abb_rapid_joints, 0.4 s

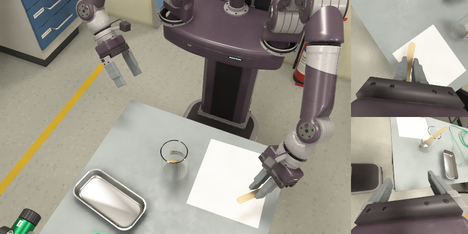R joints 30 9 26 116 61 53 1, 392 -197 143, 30 64 -71, 92 2 40, 94. L joints 19 33 23 81 44 36 83, 568 269 83, 37 -31 -88, -68 -74 -3, 17. Torso joints 635. Camera 1015 242 893, -56 -26 -79, -40 91 -1
T_ROB_R: MoveAbsJ [29.7,8.9,26.4,116.4,61.2,53.1,1.5], vmax, fine, tool0;
T_ROB_R: g_MoveTo 94.0;
T_ROB_L: MoveAbsJ [19.3,32.8,22.9,80.8,44.2,36.1,82.9], vmax, fine, tool0;
T_ROB_L: g_MoveTo 16.9;
Set_torso [634.9];

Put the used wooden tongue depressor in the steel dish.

T_ROB_L: MoveAbsJ [9.6,29.6,20.0,80.0,42.4,36.1,85.3], vmax, fine, tool0;
T_ROB_L: g_MoveTo 11.0;
